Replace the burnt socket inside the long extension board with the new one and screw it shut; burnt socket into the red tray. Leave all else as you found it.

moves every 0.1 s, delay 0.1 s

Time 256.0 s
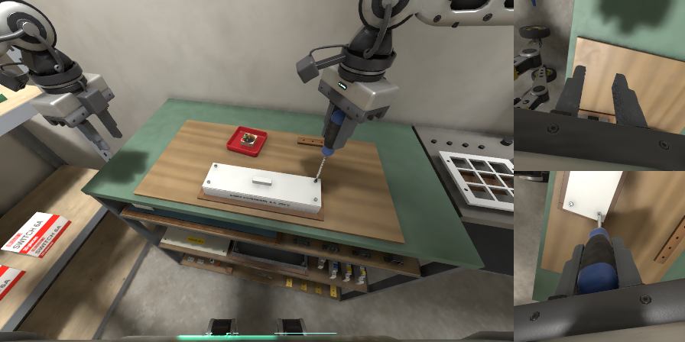C551 R539563323500600500463500593029e601502287 L417573333500600500520500598032e381516271 E500550

R500499500500448500500
R500499500500445500500e502505501
R500499500500444500500
R500500500500444500500
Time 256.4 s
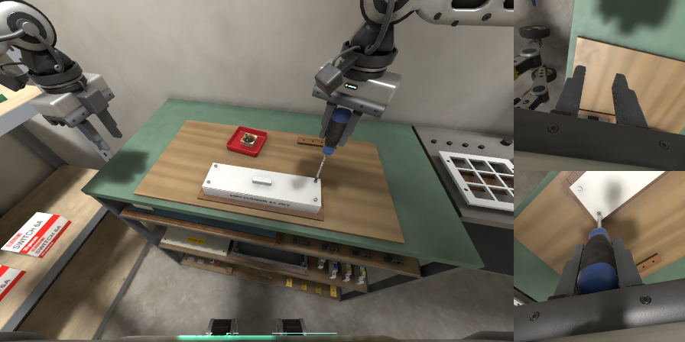C551 R539562323500600500409500541029e602505288 L417573333500600500520500598032e381516271 E500550

R500501500500444500500
R500500500500444500500e501505501
R500500500500444500500
R500500499500444500500
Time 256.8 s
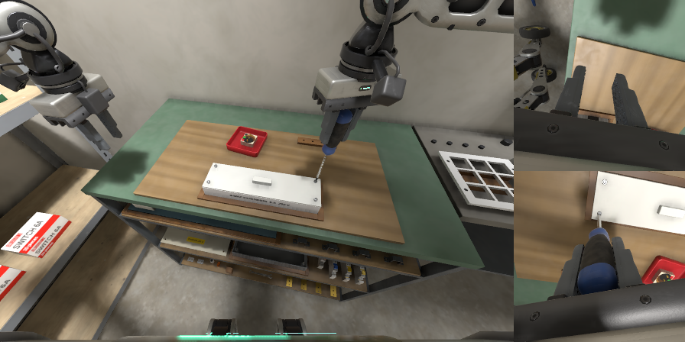C551 R539562323500600500408500460029e602508289 L417573333500600500520500598032e381516271 E500550

R500500499500444500500
R500499500500445500500e501504501
R500500500500445500500
R500500500500444500500
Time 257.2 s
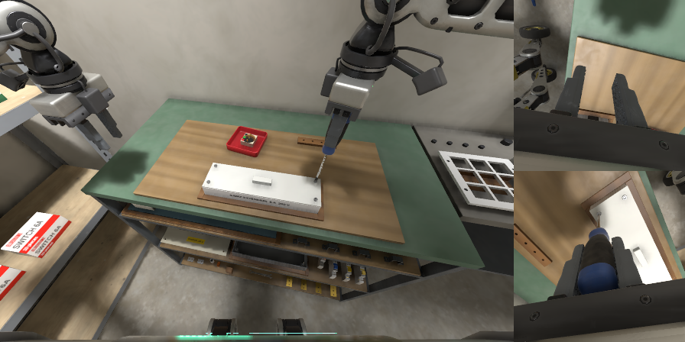C551 R539563323500600500467500406029e603511290 L417573333500600500520500598032e381516271 E500550

R501500500500444500500
R500500500500444500500e501503500
R500500500500444500500
R500499500500444500500
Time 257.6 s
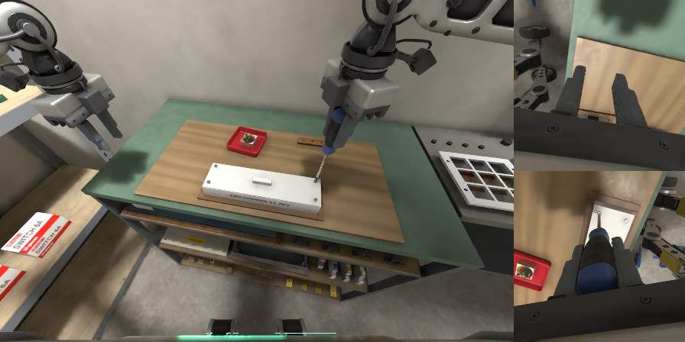C551 R539563323500600501548501412029e603513290 L417573333500600500520500598032e381516271 E500550

R501500500500444500500
R500500500500444500500
R500500500500444500500e499502501
R500500500500444499500
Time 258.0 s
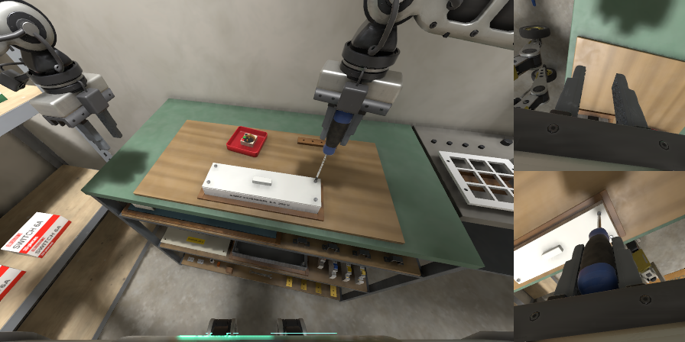C551 R539562323499600500597501476029e603516290 L417573333500600500520500598032e381516271 E500550

R500500500500445499500
R500500500500447500500
R500503501500459500500
R500505501500477500500
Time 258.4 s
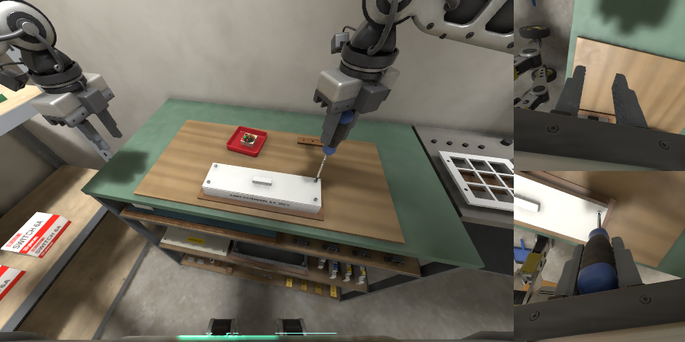C551 R539563323500600500586500552029e603518291 L417573333500600500520500598032e381516271 E500550

R500505500500510500500e501498499
R500504500500540500500
R500504500500554500500
R500503500500557500500
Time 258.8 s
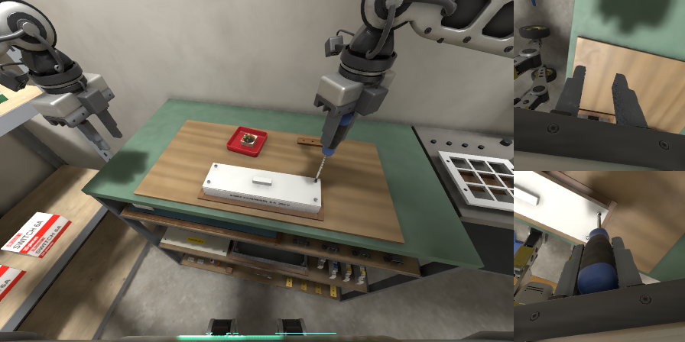C551 R539564323500600500596500529029e603517291 L417573333500600500520500598032e381516271 E500550

R500503500500557500500
R500503500500557500500e501494498
R500503500500557500500
R500503500500557500500
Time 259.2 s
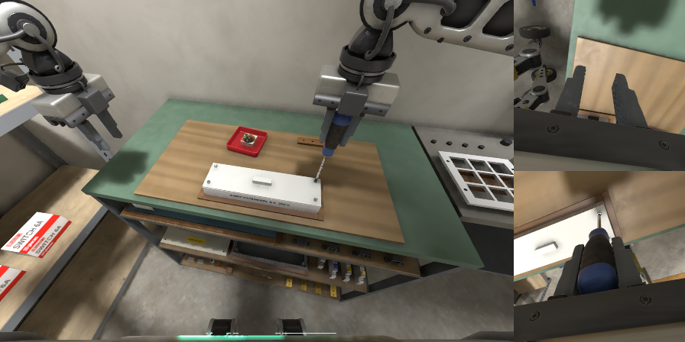C551 R539564323500600500586500448029e603515291 L417573333500600500520500598032e381516271 E500550

R500503500500557500500
R500503500500557500500e501494498
R500503500500557500500
R500503500500557500500
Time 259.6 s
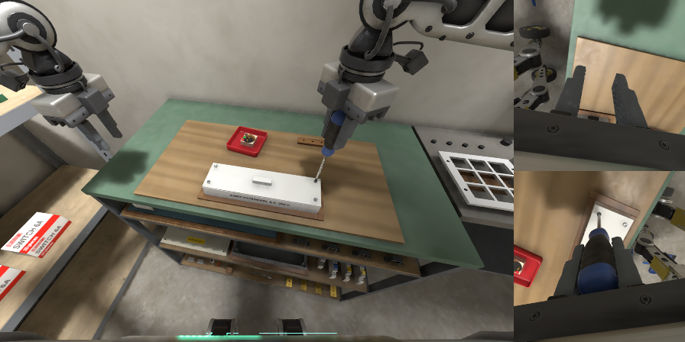C551 R539564323500600500520500402029e603513290 L417573333500600500520500598032e381516271 E500550

R500503500500557500500
R500503500500557500500e500494498
R500503500500557500500
R500503500500557500500
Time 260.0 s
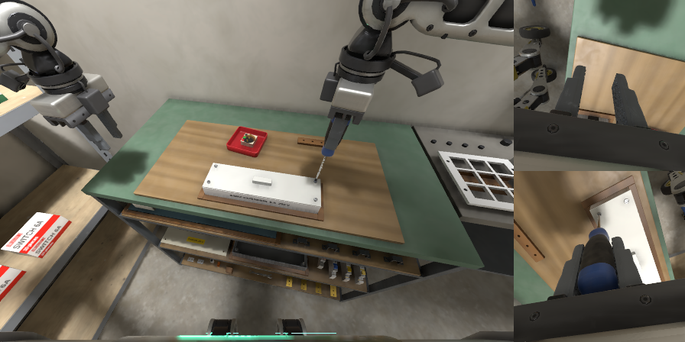C551 R539564323500600500441500419029e603510290 L417573333500600500520500598032e381516271 E500550

R500503500500557500500
R500503500500557500500e500493498
R500503500500557500500
R500503501500557500500
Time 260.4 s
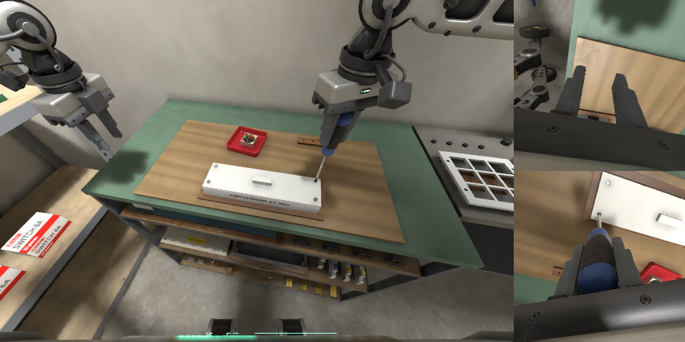C551 R539564323500600500401500489029e602508289 L417573334500600500520500598032e381516271 E500550

R500503501500557500500
R500503501500557500500e499493498
R500503500500557500500
R500503500500553500500
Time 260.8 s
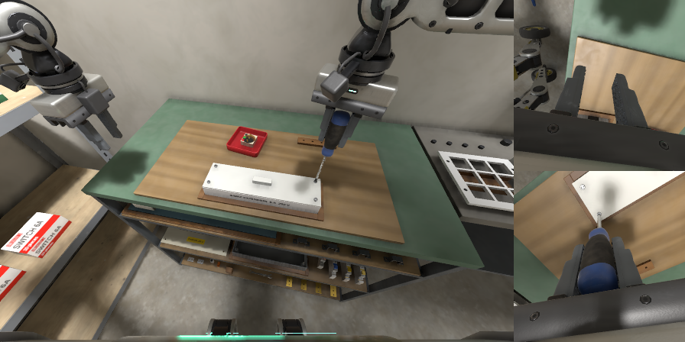C551 R539564324500600500425500566029e602505288 L417573333500600500520500598032e381516271 E500550

R500503500500534500500
hold
R500503500500503500500
hold
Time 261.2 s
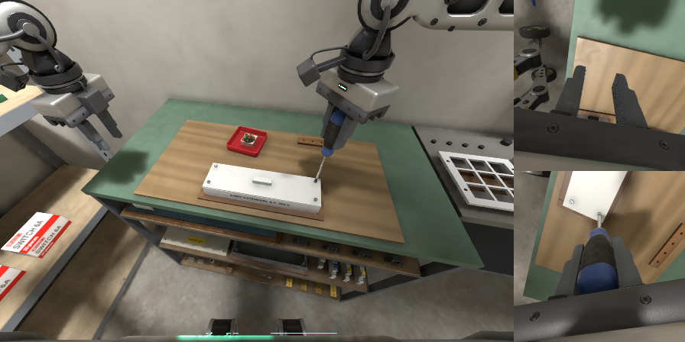C551 R539564324500600500456500590029e602504288 L417573333500600500520500598032e381516271 E500550

hold
R500500500500509500500
R501497500500512500500
R500496500500489500500
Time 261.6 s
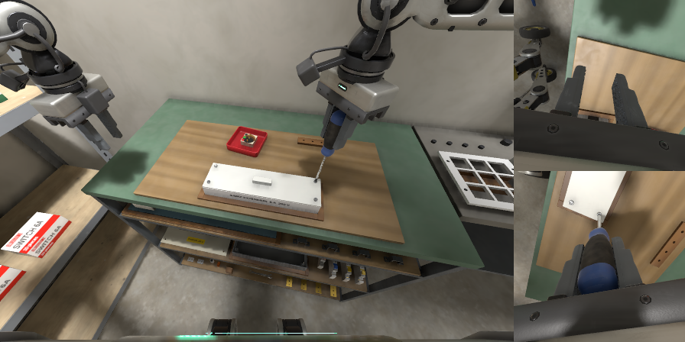C551 R539564323500600500464500593029e601504288 L417573333500600500520500598032e381516271 E500550

R500497500500461500500e501501500
R500499500500447500500
R500499500500445500500
R500500500500444500500
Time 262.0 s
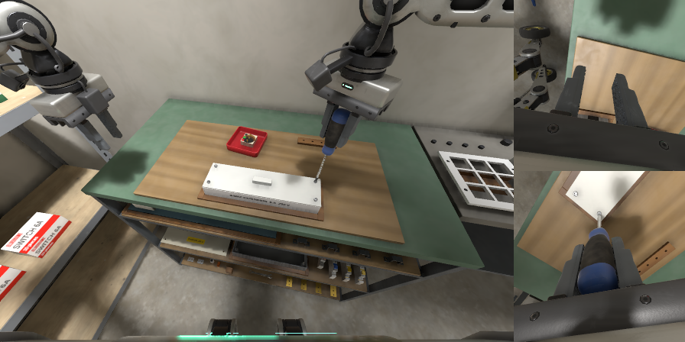C551 R539563323500600500419500559029e602506288 L417573333500600500520500598032e381516271 E500550

R499500500500444500500
R500500500500444500500e501505501
R500500500500444500500
R500499499500444500500
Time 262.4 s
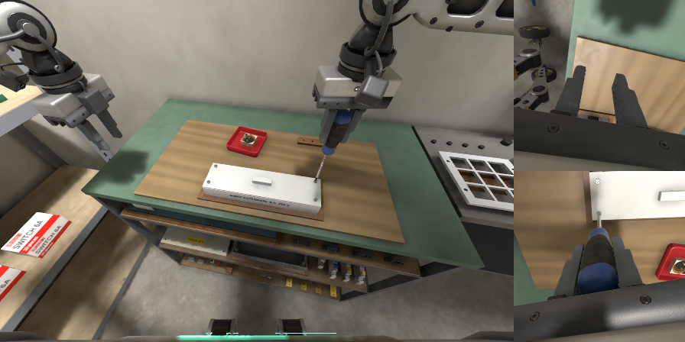C551 R539563323500600500402500480029e602509289 L417573333500600500520500598032e381516271 E500550

R500500499500444500500
R500500500500445500500e501505501
R500500500500445500500
R500500500500444500500
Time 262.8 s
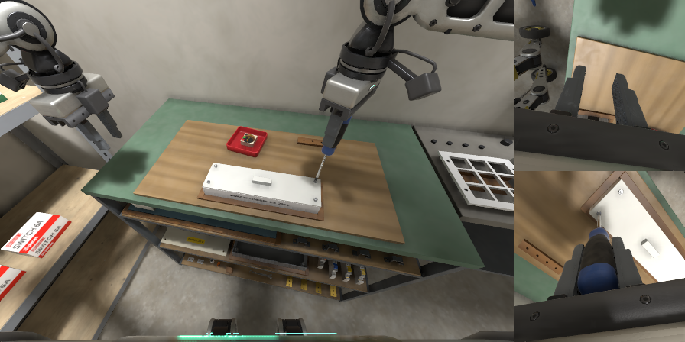C551 R539563323500600500448500415029e603511290 L417573333500600500520500598032e381516271 E500550

R501500500500444500500e501503500
R501500500500444500500
R500500500500444500500
R500500500500444500500
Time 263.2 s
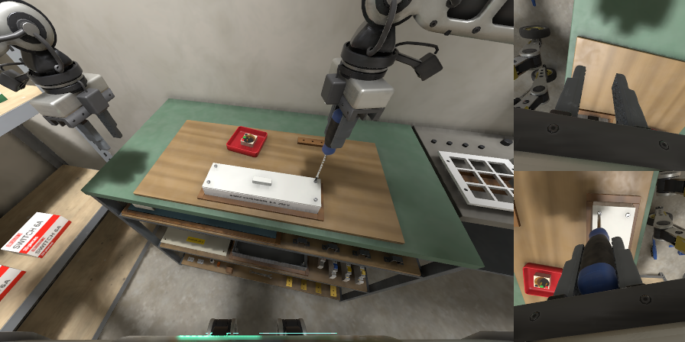C551 R539563323500600500528500404029e603514290 L417573333500600500520500598032e381516271 E500550

R500499500500444500500
R500500500500444500500e500504501
R500500500500444499500
R500500500500445499500
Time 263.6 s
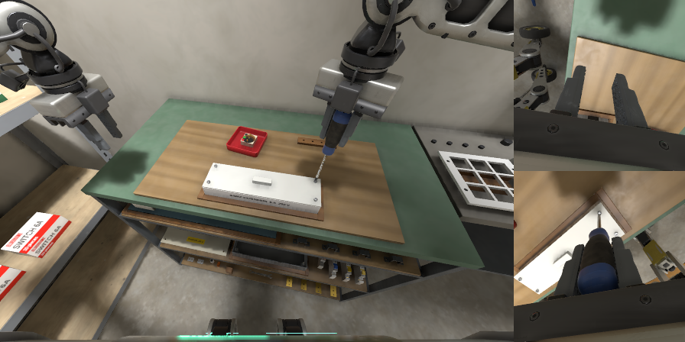C551 R539563323500600500590501457029e603516291 L417573333500600500520500598032e381516271 E500550

R500500500500445500500
R500500501500444500500e499502501
R500500500500446500500
R500503500500459500500
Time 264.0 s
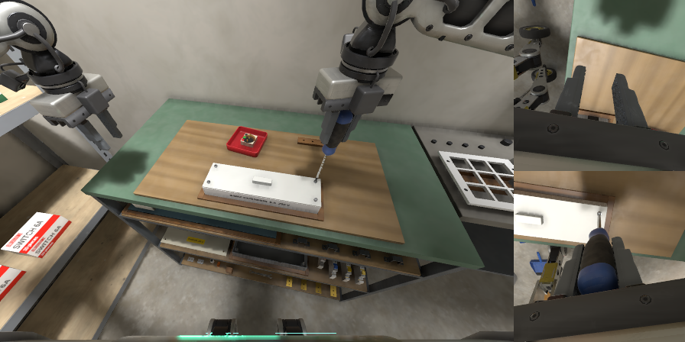C551 R539563323500600500593500537029e603518291 L417573333500600500520500598032e381516271 E500550

R501506500500478500500
R500504500500510500500
R500504500500539500500
R500504500500554500500e500496499
